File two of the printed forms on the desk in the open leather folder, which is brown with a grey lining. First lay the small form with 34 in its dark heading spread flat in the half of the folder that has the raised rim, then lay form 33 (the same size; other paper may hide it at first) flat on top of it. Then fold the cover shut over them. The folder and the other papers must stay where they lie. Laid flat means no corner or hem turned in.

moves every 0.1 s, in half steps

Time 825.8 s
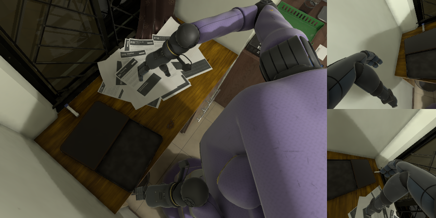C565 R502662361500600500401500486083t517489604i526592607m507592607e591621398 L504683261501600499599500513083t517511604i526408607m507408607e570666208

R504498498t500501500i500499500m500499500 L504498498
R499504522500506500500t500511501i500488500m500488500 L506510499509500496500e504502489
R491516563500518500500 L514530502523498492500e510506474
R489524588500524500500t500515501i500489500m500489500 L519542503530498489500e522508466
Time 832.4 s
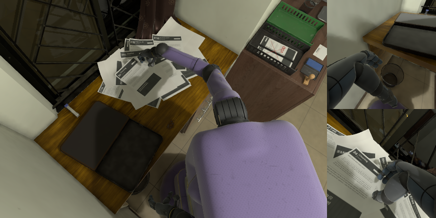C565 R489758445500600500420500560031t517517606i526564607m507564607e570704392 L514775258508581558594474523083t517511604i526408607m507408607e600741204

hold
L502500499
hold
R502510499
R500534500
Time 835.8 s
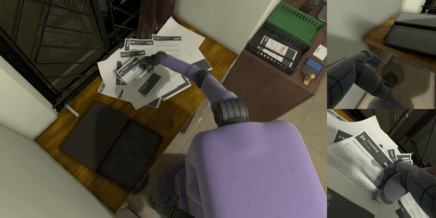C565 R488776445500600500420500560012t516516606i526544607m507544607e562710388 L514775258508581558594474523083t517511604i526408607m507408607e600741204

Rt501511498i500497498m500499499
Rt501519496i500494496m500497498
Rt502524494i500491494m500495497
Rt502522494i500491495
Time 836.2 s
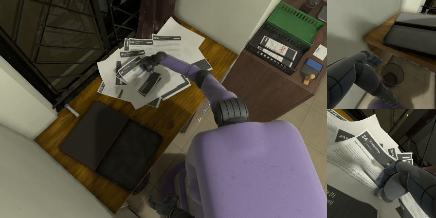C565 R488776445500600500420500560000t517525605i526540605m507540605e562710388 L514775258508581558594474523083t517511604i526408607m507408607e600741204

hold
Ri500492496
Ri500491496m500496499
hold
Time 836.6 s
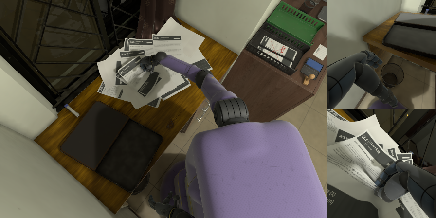C565 R488776445500600500420500560000t517525605i526540605m507540605e562710388 L514775258508581558594474523083t517511604i526408607m507408607e600741204

Rt502518495
Ri500491495m500496498
R505492496t501515496i500493496m500497499
R504466494t501512497i500494497
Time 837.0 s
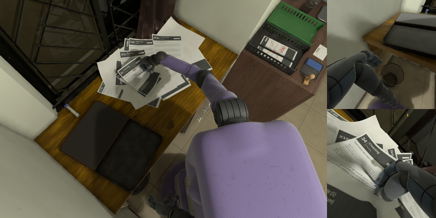C565 R488775445500600500420500560000t517526605i526540605m507540605e563710388 L514775258508581558594474523083t517511604i526408607m507408607e600741204

R497438488501494502500t501511498i500495498m500497500
R490418474501484502500t501509498m500498500
R487410460500476500500i500496498
R483408453502472499500i500496498
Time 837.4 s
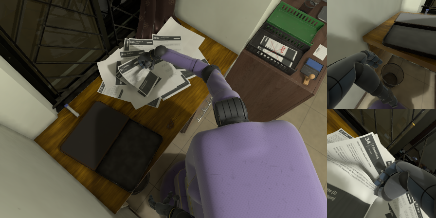C565 R485758439500600500413500549000t517525606i526540606m507540606e570705392 L514775258508581558594474523083t517511604i526408607m507408607e600741204

R477420444502468499500t500508498
R472442432500466500500
R469462424498464501500
R465476417498462501500
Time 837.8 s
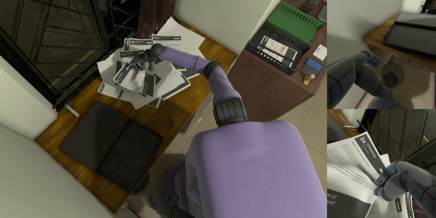C565 R479747424500600501403500525000t517525606i526540606m507540606e571701394 L514775258508581558594474523083t517511604i526408607m507408607e600741204

R464486415500460500500i500497499
R464488413500460500500t500507499
R465488412500462500500
R465488412500462500500
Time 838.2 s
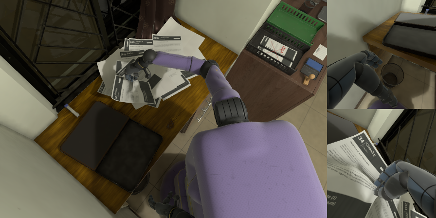C565 R471745407500600501400500499000t517525606i526540606m507540606e566700395 L514775258508581558594474523083t517511604i526408607m507408607e600741204

R464488413500462500500t501508498
R464490413500462500500
R465492411500460500500
R463494407498460501500
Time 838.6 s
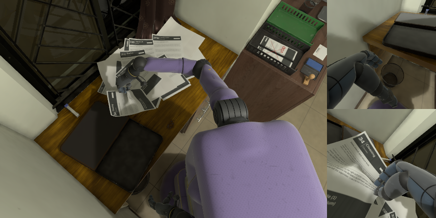C565 R462744386500600501406501466000t517526606i526540607m507540607e557698394 L514775258508581558594474523083t517511604i526408607m507408607e600741204

R460498404498462501500
R459500402500462500500
R459500402500462500500
R460500400498462501500
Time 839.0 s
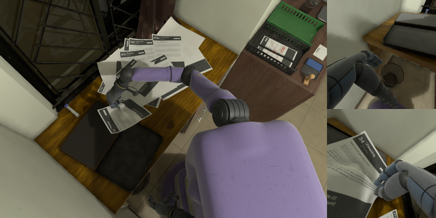C565 R453745368500600501417501444000t516526606i526540607m507540607e543703388 L514775258508581558594474523083t517511604i526408607m507408607e600741204

R461500402498462501500
R459500402500462500500
R459500402501462502500
R461500402501462502500
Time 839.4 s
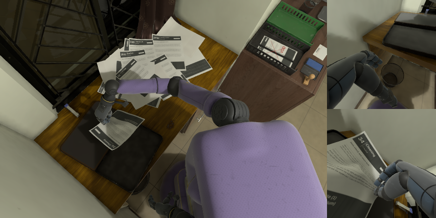C565 R442746344500600500440500420000t516526606i526540607m507540607e528707376 L514775258508581558594474523083t517511604i526408607m507408607e600741204

R469498420500468500500
R484496459500484500500
hold
R504498500
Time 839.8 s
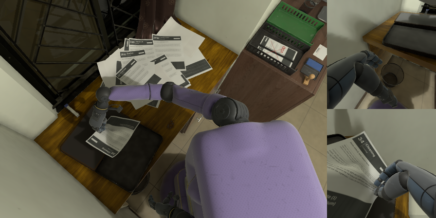C565 R439746336500600501449501414000t516526606i526540607m507540607e520707368 L514775258508581558594474523083t517511604i526408607m507408607e600741204

hold
hold
hold
R504494498
hold
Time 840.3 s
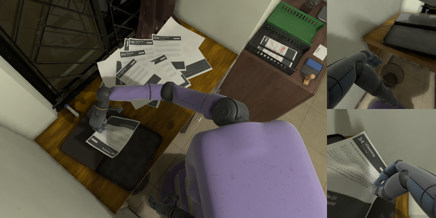C565 R439746336500600500449500414000t516526606i526540607m507540607e520707368 L514775258508581558594474523083t517511604i526408607m507408607e600741204

hold
hold
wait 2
R516520486
R528542474
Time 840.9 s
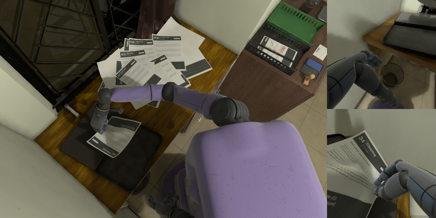C565 R441749334500600500449501414000t516526606i526540607m507540607e521708368 L514775258508581558594474523083t517511604i526408607m507408607e600741204

R536548469
R537542470
R537540470
R538536468
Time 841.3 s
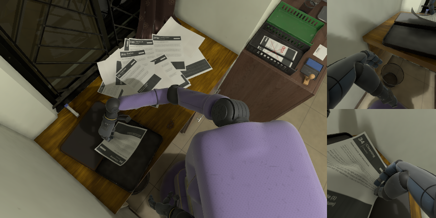C565 R448758329500600500449500414000t516526606i526540607m507540607e527714369 L514775258508581558594474523083t517511604i526408607m507408607e600741204

R536532469
R533532470
R530530474
R526528475
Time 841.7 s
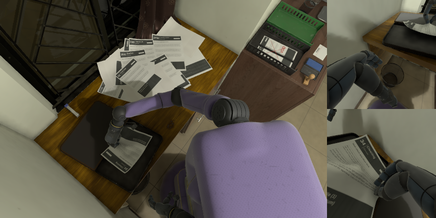C565 R455766322500600500449500414000t516526606i526540607m507540607e532718368 L514775258508581558594474523083t517511604i526408607m507408607e600741204

R522524479
R519522483
R516520486
R513518490
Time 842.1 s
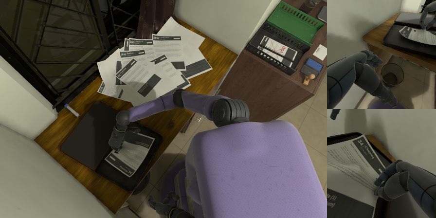C565 R459772319500600500449500414000t516526606i526540607m507540607e535721367 L514775258508581558594474523083t517511604i526408607m507408607e600741204

R508510494
hold
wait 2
Rt501507498i500499499m500500499
Rt501501499i500508501m500509501
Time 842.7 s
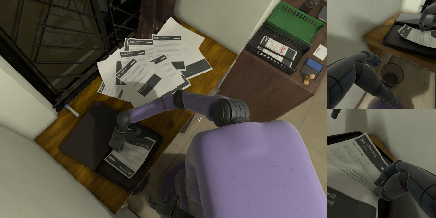C565 R459773318500600500449500414000t516526606i526540607m507540607e536721367 L514775258508581558594474523083t517511604i526408607m507408607e600741204

Rt501494499i500515500m500517500
Rt500490500i500517500m500521501
Ri500516499m500513499
Rm500510499
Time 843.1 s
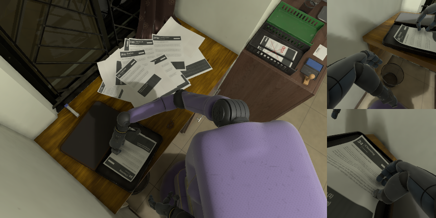C565 R459773318500600500449500414025t517519606i526559607m507559607e536721367 L514775258508581558594474523083t517511604i526408607m507408607e600741204

hold
hold
Rm500501500
hold
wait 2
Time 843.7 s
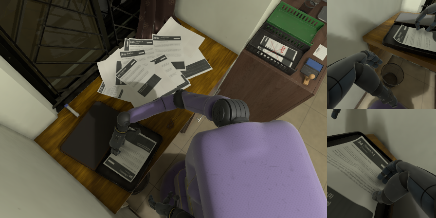C565 R459773318500600500449500414032t516516606i526564606m507564606e536721367 L514775258508581558594474523083t517511604i526408607m507408607e600741204

R503464503
R504432509500502500500
R509422531500512500500
R515430553500522500500
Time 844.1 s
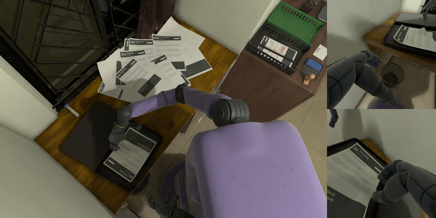C565 R460760323500600500444500417032t516516606i526564606m507564606e537718372 L514775258508581558594474523083t517511604i526408607m507408607e600741204

R520442570500530500500
R521456581500534500500
R521474587498536501500
R523486591500536500500
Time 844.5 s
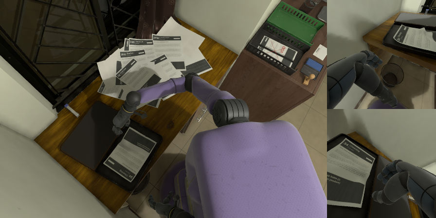C565 R465752341500600500424500434032t516516606i526564606m507564606e547711384 L514775258508581558594474523083t517511604i526408607m507408607e600741204

R523492591500538500500
R523492591500538500500
R523494591500538500500e550478524
R522492589500538500500e549486517
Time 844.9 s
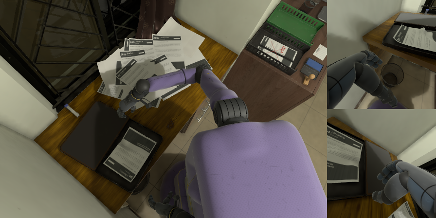C565 R469751361499600500409499459032t516516606i526564606m507564606e559704391 L514775258508581558594474523083t517511604i526408607m507408607e600741204

R523494591500538500500e547488512
R523494591502538499500e543492507
R524496592502538499500
R524502594500538500500
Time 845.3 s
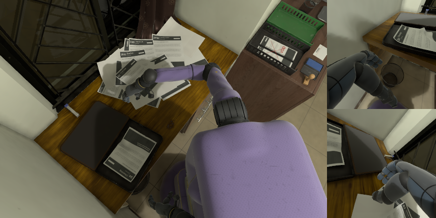C565 R473751379500600500401500483032t516516606i526564606m507564606e569703393 L514775258508581558594474523083t517511604i526408607m507408607e600741204

R524506599500538500500
R526508602500538500500
R526510602502538499500
R526512602502538499500
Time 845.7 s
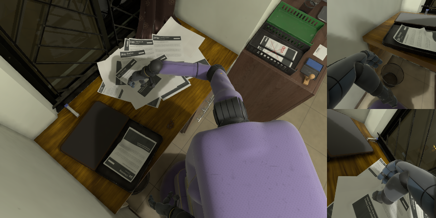C565 R479753402500600500401500512032t516516606i526564606m507564606e575704392 L514775258508581558594474523083t517511604i526408607m507408607e600741204

R526510602500538500500
R526510602500538500500
R526510602500538500500
R526510602502538499500
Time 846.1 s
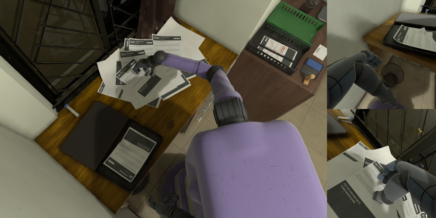C565 R485757427500600499410500543032t516516606i526564606m507564606e575705392 L514775258508581558594474523083t517511604i526408607m507408607e600741204

R524510603502536499500
R523508595502534499500
R516504556500522500500
R506498519
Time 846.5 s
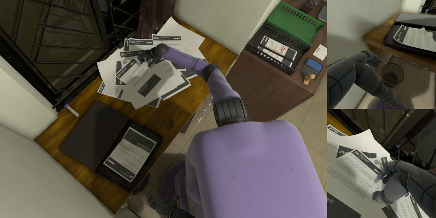C565 R489759444500600499420501560032t516516606i526564606m507564606e570704392 L514775258508581558594474523083t517511604i526408607m507408607e600741204

R503496501503502501500
hold
hold
R501500497
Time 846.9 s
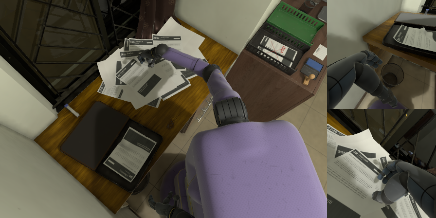C565 R488759444500600500420500560032t516516606i526564606m507564606e570704392 L514775258508581558594474523083t517511604i526408607m507408607e600741204

R501520497
R502544499500498500500
R502562499
R499566498
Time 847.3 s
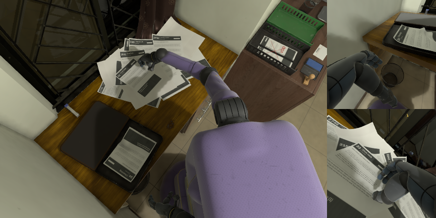C565 R488770444500600500420500560032t516516606i526564606m507564606e567707390 L514775258508581558594474523083t517511604i526408607m507408607e600741204

R501546497
R502518499
R504504498
R501502497
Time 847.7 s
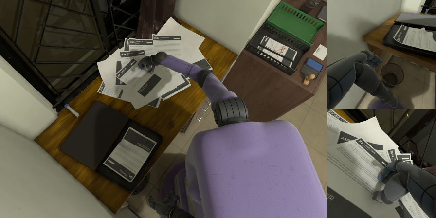C565 R488775444500600500420500560032t516516606i526564606m507564606e564710389 L514775258508581558594474523083t517511604i526408607m507408607e600741204

R501504497
R502502499
R504502498
R504504498
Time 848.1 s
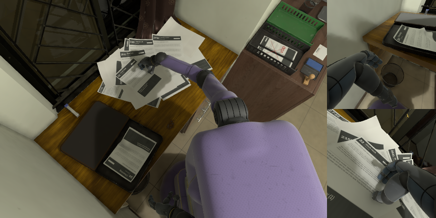C565 R488776444500600500420500560032t517516606i526564606m507564606e564710388 L514775258508581558594474523083t517511604i526408607m507408607e600741204

hold
R504506498
hold
hold
Rt500506499i500496500m500496500
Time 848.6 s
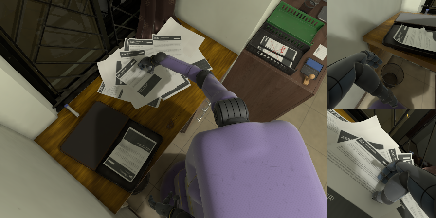C565 R488776444500600500420500560032t516516606i526564606m507564606e563710388 L514775258508581558594474523083t517511604i526408607m507408607e600741204

Rt500506500
R504504498i500496500m500496500
Rt500501500i500495500m500495500
hold
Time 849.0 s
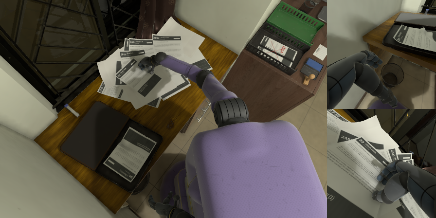C565 R488776444500600500420500560027t516517606i526559606m507559606e563710388 L514775258508581558594474523083t517511604i526408607m507408607e600741204

Ri500496500m500496500
Ri500495500m500495500
hold
Ri500495500m500495500
